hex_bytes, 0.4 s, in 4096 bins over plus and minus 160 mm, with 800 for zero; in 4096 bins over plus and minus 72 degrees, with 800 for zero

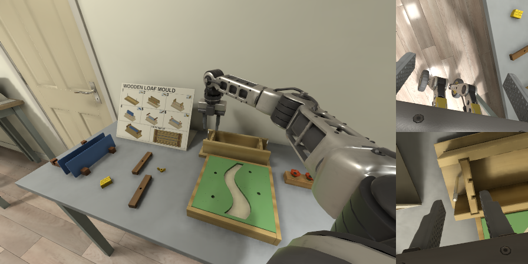R 58 334 556, 0 100 0, 96 0 -29, 44. L -440 169 44, 2 94 35, 71 -26 65, 110. Base. Head -34 33. Camera 1318, 0 55 84, 100 0 0

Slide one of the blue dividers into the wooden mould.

4625CD8877FC7FB7CD993800800800800800800000800800800800800
